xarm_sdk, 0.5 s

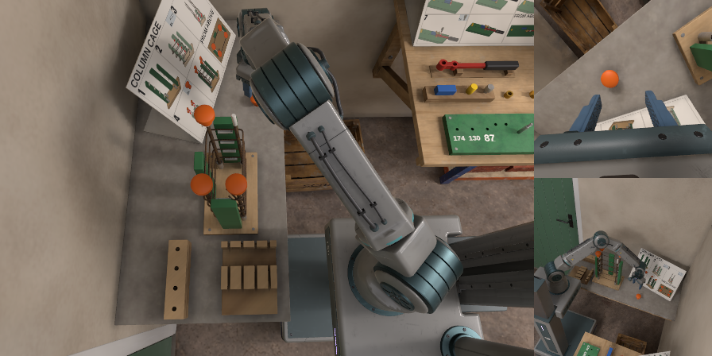R 334 -529 167, 2 -1 -100, 51 86 1, 62. Base. Camera 330 33 1028, -2 -31 -95, -100 3 2
arm.set_servo_cartesian([334.1, -529.5, 166.5, 179.6, 1.4, 149.0])
arm.set_gripper_position(480)
base.move(0.0, 0.0, 0.0)

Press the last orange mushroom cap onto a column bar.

arm.set_servo_cartesian([329.3, -568.8, 91.4, 179.9, 0.1, 148.6])
base.move(-0.1, 0.0, 0.0)
